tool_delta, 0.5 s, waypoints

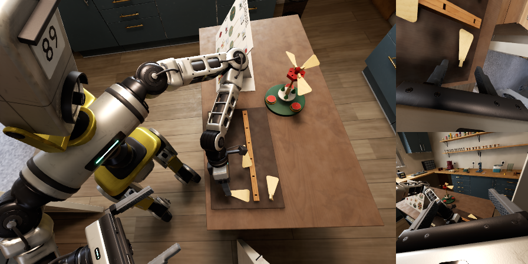R -127 381 14, 84 7 54, 55 -15 -82, 110. L 10 725 138, 19 85 -48, -2 -49 -87, 58. Base. Camera 793, -12 89 44, 99 14 0

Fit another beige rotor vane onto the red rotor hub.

R500500500 L496500525500500500455 B500500500
